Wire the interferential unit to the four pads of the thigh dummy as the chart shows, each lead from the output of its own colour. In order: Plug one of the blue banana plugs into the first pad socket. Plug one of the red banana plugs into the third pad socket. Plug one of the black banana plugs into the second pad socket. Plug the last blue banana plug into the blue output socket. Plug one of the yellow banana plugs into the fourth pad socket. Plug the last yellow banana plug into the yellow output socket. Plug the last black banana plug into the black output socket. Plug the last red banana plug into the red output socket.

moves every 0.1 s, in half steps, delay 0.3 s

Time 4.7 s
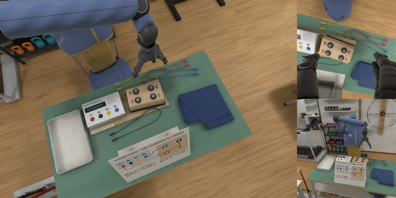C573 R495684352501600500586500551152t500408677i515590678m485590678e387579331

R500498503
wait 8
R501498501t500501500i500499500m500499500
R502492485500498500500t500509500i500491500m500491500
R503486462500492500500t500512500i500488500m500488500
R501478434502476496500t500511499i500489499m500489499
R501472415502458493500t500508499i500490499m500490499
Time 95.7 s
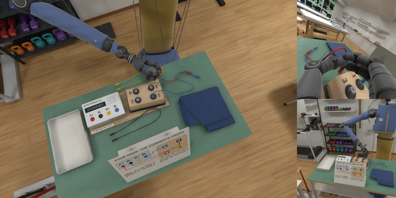C573 R510714356585524452470447421000t500492658i515499658m485508660e347637422

R535502531461474551500i500491494
R534504528461472551500t500511492i500492495m500489493
R536506529461468551500t500509494i500494497m500491495
R536506529463466550500t500507496i500496498m500493496e532480446
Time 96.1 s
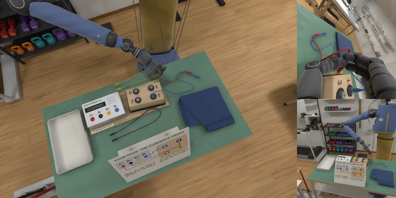C573 R517715363579541455507421440000t500493657i515499658m485507660e350634415

R535506527466464549500t500505497i500497499m500494497e539476438
R535508527466462549500t500502498i500499499m500496498e546476432
R534510528468460548500t500501499i500501500m500498499e554474427
R535512527471458547500e563470422
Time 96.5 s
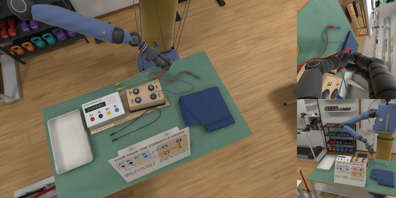C573 R525718369571559461553419475000t500492658i515500659m485507660e358631404

R535512525472456545500e573466417
R535514525474452545500i500499500
R534514524476450544500
R534516524477450542500
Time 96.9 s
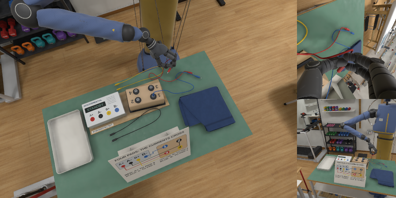C573 R531721374560572466579440513000t500492658i515501658m485507660e371627388

R534516524479448541500e622446413
R534518524481446542500e633440413
R534520522484446541500e638442421
R534522522487444540500e642450433
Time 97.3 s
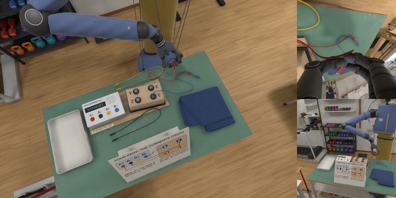C573 R538725379548583473580471553000t500491658i515501659m485507660e393618370

R534522522489442539500e643450442
R534522522491440535500e636452455
R532524521493440534500e632460466
R533524519496438533500
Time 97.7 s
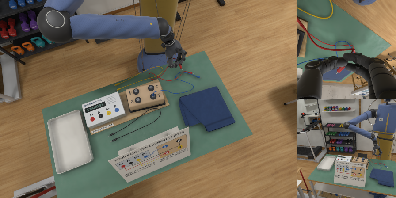C573 R544731383534592481555497584000t500491658i515501659m485507660e422608355

R535526520498438533500
R535526520501436530500
R538528524502436529500e624482495
R540532524505436526500e622486501
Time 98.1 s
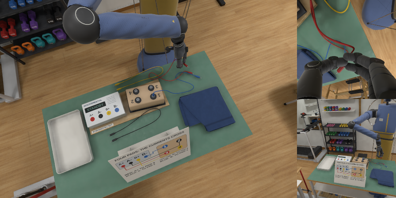C573 R551737387518598490510508599000t500491658i515501659m485507660e449601349

R542534525506442524500
R540536524506458517500
R536536523505472510500
R527532519
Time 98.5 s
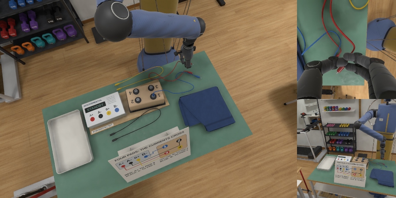C573 R557743391505600498469504595000t500491658i515501659m485507660e474599349

R518528514499496502500
R513526510
R513526510
R512528509
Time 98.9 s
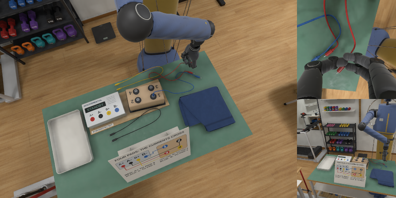C573 R563751395500600500457500590000t500491658i515501659m485507660e486604351

R510526508
R507520505
R505512504
hold
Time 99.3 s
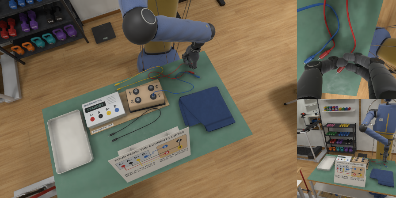C573 R565757396500600500457500590000t500491658i515501659m485507660e489610352

hold
hold
hold
Rt500501499i500501500
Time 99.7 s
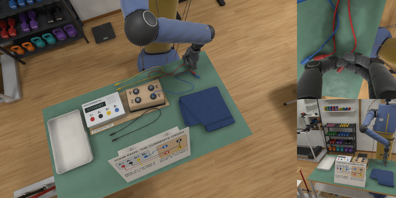C573 R566759396500600500457500590000t500491658i515501659m485507660e489611352

Rt500496500i500506501m500503499
Rt500490502i500513501m500510500
Rt500487502i500513500m500513500
Rt500490501i500515501
hold
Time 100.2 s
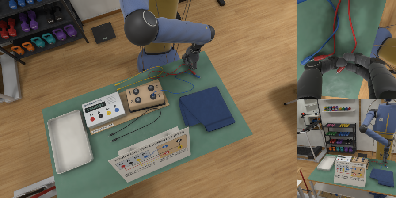C573 R566759396500600500457500590000t500489657i515503659m485508659e489611352

hold
hold
hold
hold
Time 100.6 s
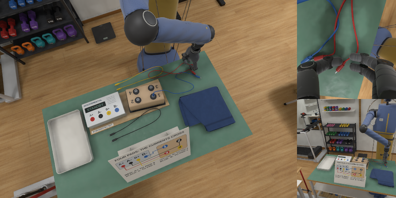C573 R566759396500600500457500590020t500478659i515520660m485520660e489611352

R501496503500502500500
R501488503500506500500
R502478501500516500500
R504468501500534500500e489488496
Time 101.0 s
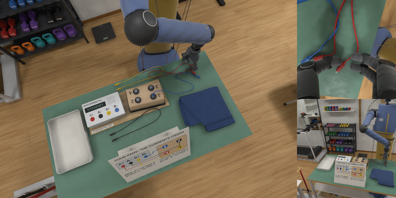C573 R566759396500600500457500590021t500477659i515521660m485520660e489611352

R512462503500552500500
R523462501500564500500
R537466499500568500500
R548468497499564502500
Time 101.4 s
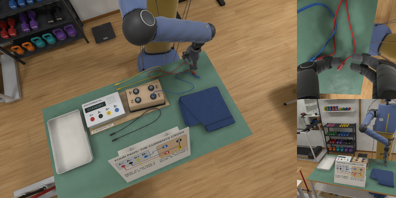C573 R567752396500600500480500598021t500477659i515521660m485520660e487609352

R555470498499552502500
R550472498500528500500e530492505
R537478499
R519488501
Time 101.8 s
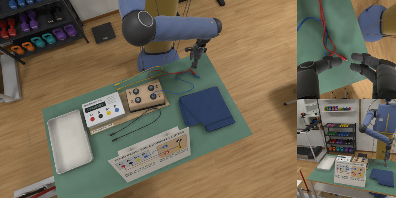C573 R574746395500600500522500598021t500477659i515521660m485520660e490612353

hold
hold
R499498502
hold
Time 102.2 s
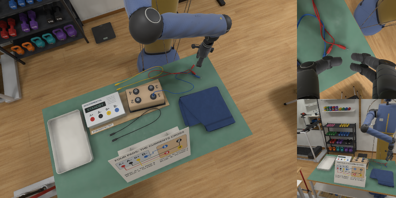C573 R581743395500600500529500596021t500477659i515521660m485520660e493610353

hold
R501482503500496500500
R499462502500488500500
R497440501500466500500
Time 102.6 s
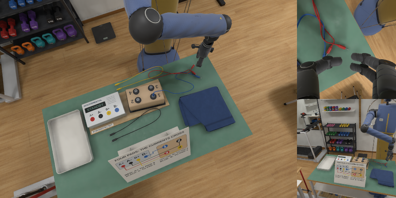C573 R580743395501600500529500596021t500477659i515521660m485520660e493610353

R497426503499446502500
R499420504499436502500
R499426504500434500500e502420494
R491448505500436500500
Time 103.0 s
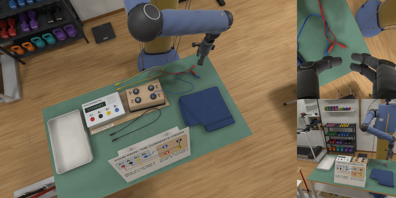C573 R580734395501600500512500599021t500477659i515521660m485520660e493600352

R486478508502438501500
R489522506502436501500
R494558504500434500500
R499580504500436500500
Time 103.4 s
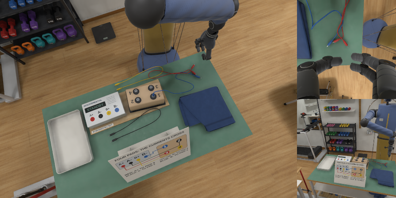C573 R578721396501600500464501593021t500477659i515521660m485521660e493586351

R501582503500446500500e523538507
R499568502500468500500e517536507
R499548504498488499500e504530501
R499526504
